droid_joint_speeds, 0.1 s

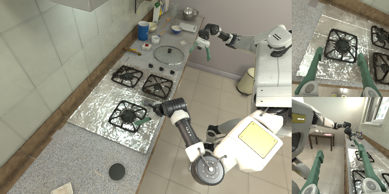R joints 63 52 -27 116 -52 42 -133, 454 -130 337, -15 99 -7, 96 16 24, 124. L joints 84 63 -57 117 -66 -38 -44, 637 382 151, 67 -4 -74, 11 -98 15, 124. Torso joints 491. Camera 411 907 991, 24 -60 -76, -90 -44 7

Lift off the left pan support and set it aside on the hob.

[0.00, 0.00, -0.01, -0.01, 0.00, 0.00, -0.01, 0.00, 0.31, -0.10, -0.43, -0.06, -0.02, -0.10, 0.03, 0.00, 0.003]
